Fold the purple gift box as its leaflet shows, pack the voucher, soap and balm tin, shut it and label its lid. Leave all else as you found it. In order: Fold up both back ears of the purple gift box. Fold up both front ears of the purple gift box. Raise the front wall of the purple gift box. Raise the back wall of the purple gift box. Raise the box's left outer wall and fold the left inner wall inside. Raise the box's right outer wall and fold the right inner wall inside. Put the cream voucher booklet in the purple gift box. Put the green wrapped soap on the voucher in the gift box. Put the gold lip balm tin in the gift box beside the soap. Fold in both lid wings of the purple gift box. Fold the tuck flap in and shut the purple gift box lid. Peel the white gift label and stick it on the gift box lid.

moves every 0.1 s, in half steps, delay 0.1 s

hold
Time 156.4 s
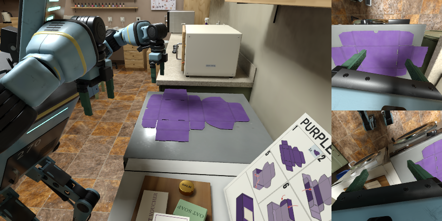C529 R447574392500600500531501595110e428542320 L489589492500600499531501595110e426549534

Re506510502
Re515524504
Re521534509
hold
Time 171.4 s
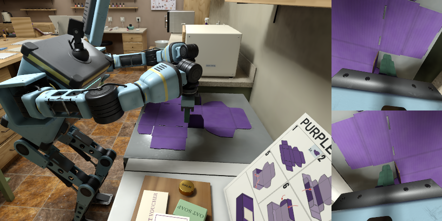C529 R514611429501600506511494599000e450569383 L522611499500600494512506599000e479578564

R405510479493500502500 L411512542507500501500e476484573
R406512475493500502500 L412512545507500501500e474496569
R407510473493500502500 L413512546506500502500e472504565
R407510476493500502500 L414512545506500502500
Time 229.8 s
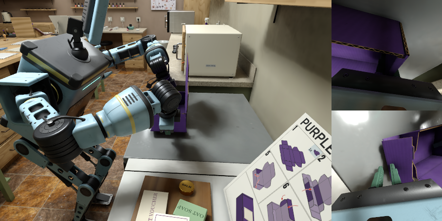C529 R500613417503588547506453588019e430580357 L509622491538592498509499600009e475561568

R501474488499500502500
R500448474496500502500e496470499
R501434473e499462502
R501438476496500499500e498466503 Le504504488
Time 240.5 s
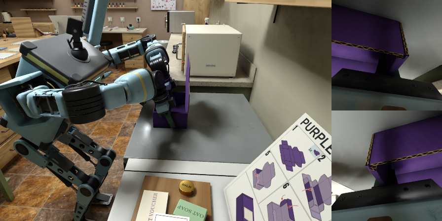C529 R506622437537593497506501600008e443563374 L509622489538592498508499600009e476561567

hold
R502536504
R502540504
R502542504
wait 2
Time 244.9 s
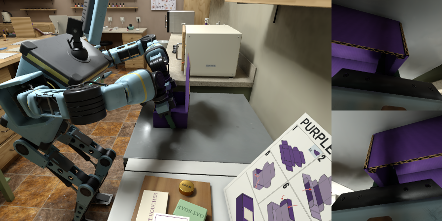C529 R506623437537593496506502600013e444564375 L509622490538592498508499600009e475561567

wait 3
R501534498494500501497
R501536498
hold
R501538498
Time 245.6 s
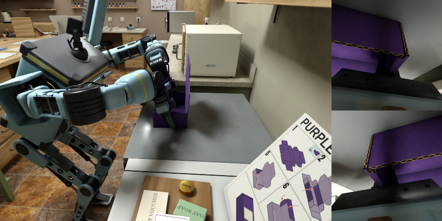C529 R506623437537593497507501600010e443564374 L509622490538592498508499600009e476561567

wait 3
R501536498493500502504
R501532498
R501530498489500501500
R500528497486500502500
R501528496486500502500
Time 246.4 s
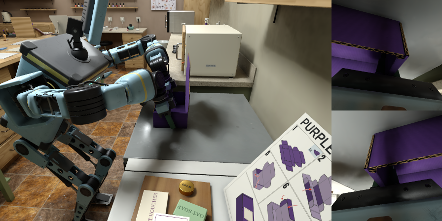C529 R506623437537593493507505600014e444563376 L509622490538592498508499600009e475561567

R501528493488500503500
R501532493
R501534493
hold
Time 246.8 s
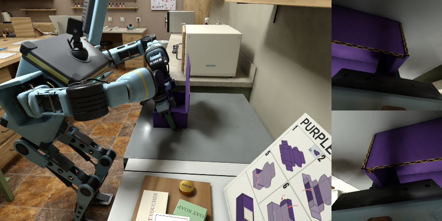C529 R506622437537592490506509599015e445563377 L509622490538592498508499600009e476561567

hold
hold
R501526493
R501518493496502502500
R499512492
R500506490
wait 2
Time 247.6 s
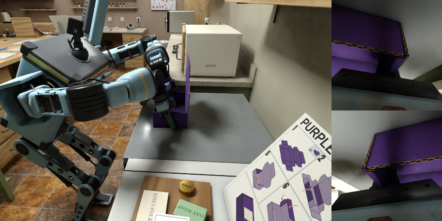C529 R506622436537592490506509599015e445562377 L509622490538592498508499600009e475560567

R501512493
R501518493
R501524493
R501530493499502502500
R501534493
R501538493
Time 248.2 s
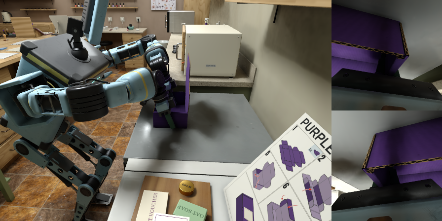C529 R506622436537592490507508599014e445563376 L509622490538592498508499600009e475561567

R501542493
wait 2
R505530494495500496500
R508518493495500491500
R512510494497500485500
R516508495498500480500
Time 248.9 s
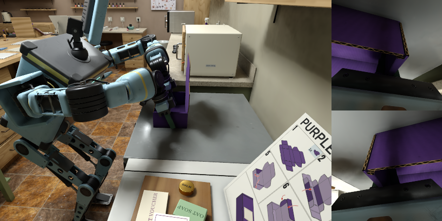C529 R506622436540591490506508599014e444563376 L509622490538592498508499600009e475561567

R515512494498500483500
R509520495
R508526493e500500500
R505530494e502504501
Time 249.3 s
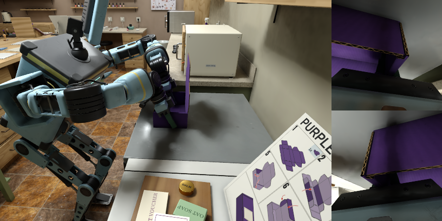C529 R507622436547588490507508599015e444562375 L509622490538592498508499600009e475561567

hold
hold
hold
R506516495498498499540 L499512507505500504531
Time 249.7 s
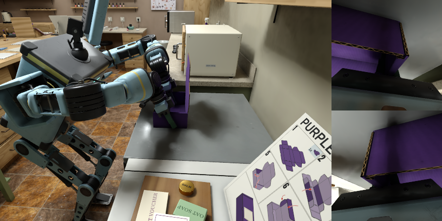C529 R507622436546588490507508599014e444562375 L509622490538592498508499600009e476561567

R506504495502498501540 L499498507
R507492498506500502540 L502482504
R500478500508500503540 L501466498
R490452500508500506540 L493444499498500499500
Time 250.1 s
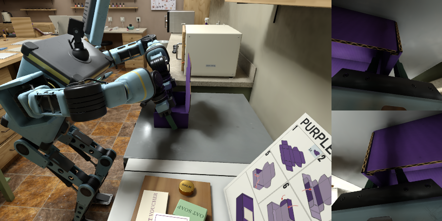C529 R508621436543590493506505600055e443561374 L509620491537593500508497600040e475559567

R487428497507500508528 L487424500496500499500e484462510
R485418496507500508500 L482414506494498501500e479454514
R483424492507502508500 L478416516
R481446472508514509500 L470430538499502502500
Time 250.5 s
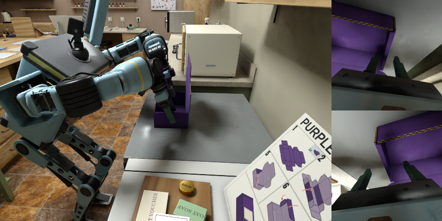C529 R505605436538592497506500600090e439555373 L506603492537593497507500600040e471551571

R479466453511526509500 L463444557499506502500e475504562
R476480443513532510500 L459454572500506500500e471514573
R475488438513532510500 L457460578500508500500
R473492433513532510500 L457460578500508500500
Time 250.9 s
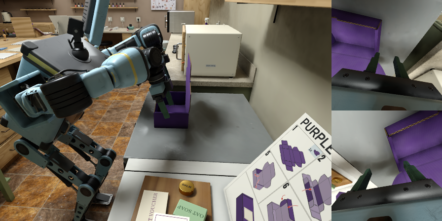C529 R500598425532595499525493597090e432554365 L499591505537593495511500599040e464551586

R470498431513532510500 L457462578500506500500e456516570
R469502430513534510500e455508457 L457462578502506501500e458522564
R469504430513534510500e452508457 L459464575502506501500e457522558
R469506430512532507500 L474478546e472512536
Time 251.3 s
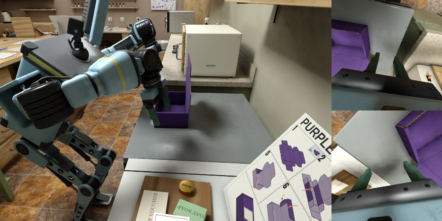C529 R494597410525597501549487586090e423556356 L489582522537593493517501599040e454555600

R470510428513532510500 Le491504511
R471512429513534510500 L500502500
R473512431513534510500
R470510434513532510500
